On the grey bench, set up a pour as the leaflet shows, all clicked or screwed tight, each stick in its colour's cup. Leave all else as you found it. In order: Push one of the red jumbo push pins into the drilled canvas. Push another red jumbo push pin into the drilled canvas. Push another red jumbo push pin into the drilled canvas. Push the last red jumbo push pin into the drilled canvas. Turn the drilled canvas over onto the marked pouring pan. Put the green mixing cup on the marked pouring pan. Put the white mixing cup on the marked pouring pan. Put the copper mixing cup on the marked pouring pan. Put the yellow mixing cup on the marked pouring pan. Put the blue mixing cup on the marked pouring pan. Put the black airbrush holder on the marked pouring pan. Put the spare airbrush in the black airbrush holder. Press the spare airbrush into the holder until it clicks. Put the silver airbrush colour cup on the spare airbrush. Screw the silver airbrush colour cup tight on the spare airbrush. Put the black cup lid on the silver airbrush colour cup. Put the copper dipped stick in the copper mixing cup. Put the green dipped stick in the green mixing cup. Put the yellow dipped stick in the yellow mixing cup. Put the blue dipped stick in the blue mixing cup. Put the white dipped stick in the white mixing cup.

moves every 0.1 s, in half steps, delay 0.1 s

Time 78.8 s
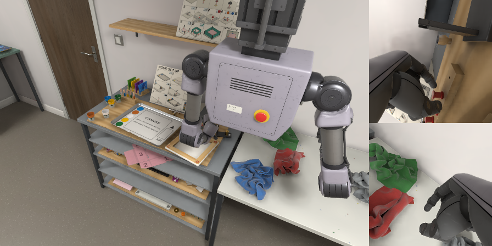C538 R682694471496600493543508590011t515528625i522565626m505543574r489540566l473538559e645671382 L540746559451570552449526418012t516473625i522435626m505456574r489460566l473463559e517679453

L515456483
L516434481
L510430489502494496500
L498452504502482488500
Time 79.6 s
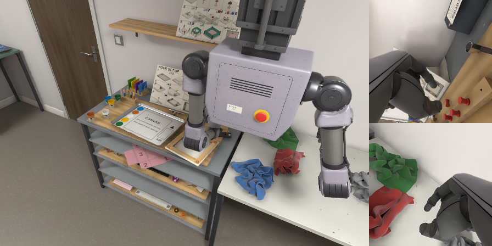C538 R682694471496600493543508590011t515528625i522565626m505543574r489540566l473538559e645671382 L541732558452576545469534411012t516473625i522435626m505456574r489460566l473463559e522678447

L484500519505466478500
L485502517505466478500
L485502517506466476500
L483502516505468478500
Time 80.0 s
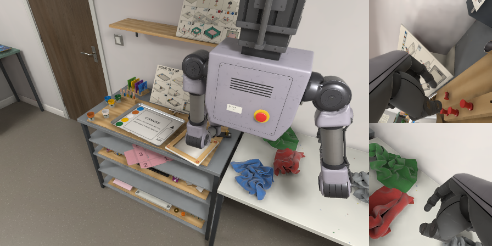C538 R682694471496600493543508590011t515528625i522565626m505543574r489540566l473538559e645671382 L538732562456582536497540408012t516473625i522435626m505456574r489460566l473463559e525678452

L483500516503468477500
L485500517503468477500
L485500517505468478500
L483502516505468478500
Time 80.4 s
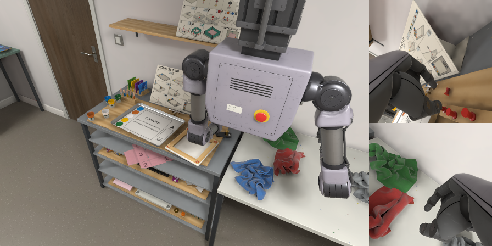C538 R682694471496600493543508590011t515528625i522565626m505543574r489540566l473538559e645671382 L535733564462587530521540411012t516473625i522435626m505456574r489460566l473463559e526678456

L483502516505468478500
L483502516503468477500
L484500514503466477500
L484500514505468478500
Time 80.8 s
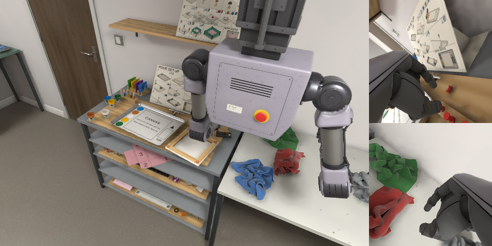C538 R682694471496600493543508590011t515528625i522565626m505543574r489540566l473538559e645671382 L531733568471593525551537422012t516473625i522435626m505456574r489460566l473463559e528678464

L484502514505468478500
L483502516503468477500
L483502516503468477500
L483500516505468478500
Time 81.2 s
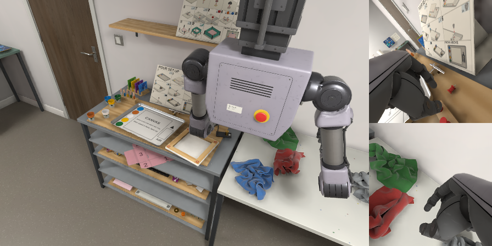C538 R682694471496600493543508590011t515528625i522565626m505543574r489540566l473538559e645671382 L528734570482596522572529437012t516473625i522435626m505456574r489460566l473463559e528677470

L481502515505466478500
L483502516503466477500
L481502515503468477500
L481502515505468478500
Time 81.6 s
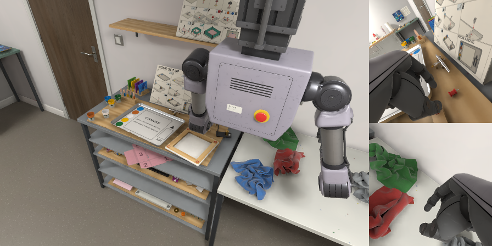C538 R682694471496600493543508590011t515528625i522565626m505543574r489540566l473538559e645671382 L525734574493597522589517457012t516473625i522435626m505456574r489460566l473463559e527676476

L481504515505470478500
L483502516504472479500
L484502514503474481500
L486502511502478483500
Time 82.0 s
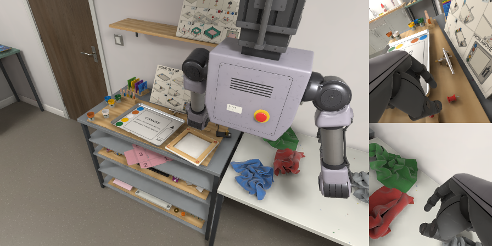C538 R682694471496600493543508590011t515528625i522565626m505543574r489540566l473538559e646671382 L522735576502597525597505475012t516473625i522435626m505456574r489460566l473463559e526674480

L489502508502482488500
L494500503
hold
hold
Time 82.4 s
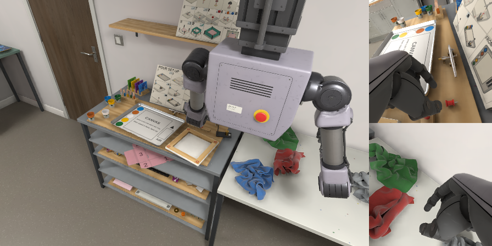C538 R682694471496600493543508590011t515528625i522565626m505543574r489540566l473538559e645671382 L520735578507596527599496487012t516473625i522435626m505456574r489460566l473463559e524674483

hold
L503520508t500497499i500502499
L503542515500502500500t500493498i500506498m500500498r500500498l500500499
L506552519t500498500i500502500m500500501r500501500l500500501
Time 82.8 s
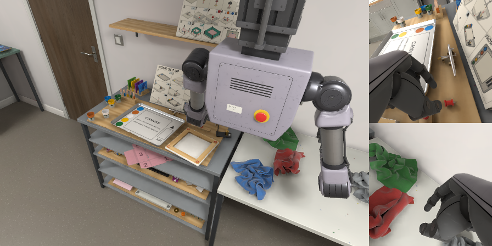C538 R682694471496600493543508590011t515528625i522565626m505543574r489540566l473538559e645671382 L520738579507596527599497487010t516472624i522436625m505456574r489460566l473463559e525673484

L505552516501502498500t500496499i500504499m500500499r500500499l500500499
L503546513501502498500t500493498i499506498m500500497r500500497l500500498
L503538508t499502501i500498501m500500501r500500501l500500501
L502530505m500500502l500500501
